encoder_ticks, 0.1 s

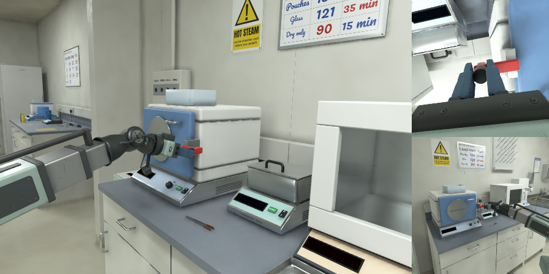R joints -57 103 78 42 -21 -33 21, 526 653 1075, 67 67 -31, -71 71 0, 24. Camera 664 -285 1276, -8 99 -15, 100 8 2
1400,3223,78,42,1810,1669,2291,24

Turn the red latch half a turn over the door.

1400,3223,78,42,1810,1669,2291,22
